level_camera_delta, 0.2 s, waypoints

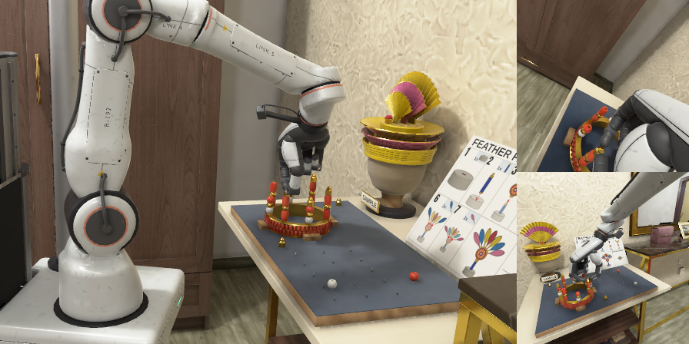R 95 404 1270, 0 100 -1, -11 1 99, 4, tips 25 46 154, 26 81 157, 9 63 99, -14 58 89, -30 58 80. Camera 527, 2 27 96, 100 -6 0

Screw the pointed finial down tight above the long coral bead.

R500500500500500500501t492500500i508500500m500500500r500500500l500500500
